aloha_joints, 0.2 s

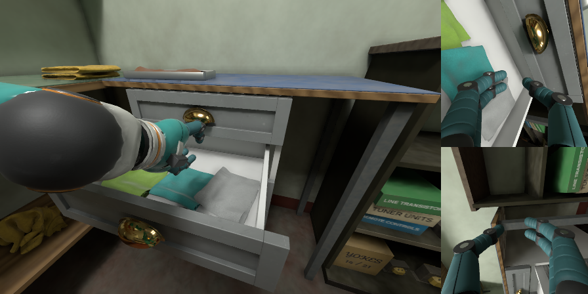R joints 2 9 17 130 46 -20 151, 465 -336 744, 100 4 -7, -7 0 -100, 34, tips 0 -26 145, 12 25 146, -12 25 146. L joints 61 61 -75 143 -20 -97 -115, 447 174 709, 87 3 -49, 44 -48 76, 26, tips 0 22 145, 12 -21 147, -12 -21 146. Torso joints 327. Base. Head 17 29. Camera 175 27 875, 84 26 -48, 29 -96 0
[1.069, 1.058, -1.314, 2.496, -0.352, -1.685, -2.002, 0.20, 0.000, 0.022, 0.145, 0.012, -0.021, 0.147, -0.012, -0.021, 0.146, 0.031, 0.151, 0.305, 2.270, 0.805, -0.342, 2.631, 0.27, 0.000, -0.026, 0.145, 0.012, 0.025, 0.146, -0.012, 0.025, 0.146, 0.327, 0.000, 0.000, 0.000, 0.299, 0.499]

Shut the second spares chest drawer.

[1.050, 1.078, -1.398, 2.492, -0.522, -1.701, -2.066, 0.20, 0.000, 0.022, 0.145, 0.012, -0.022, 0.147, -0.012, -0.021, 0.146, 0.031, 0.150, 0.305, 2.270, 0.804, -0.343, 2.631, 0.27, 0.000, -0.026, 0.145, 0.012, 0.025, 0.146, -0.012, 0.025, 0.146, 0.327, 0.000, 0.000, 0.000, 0.299, 0.498]
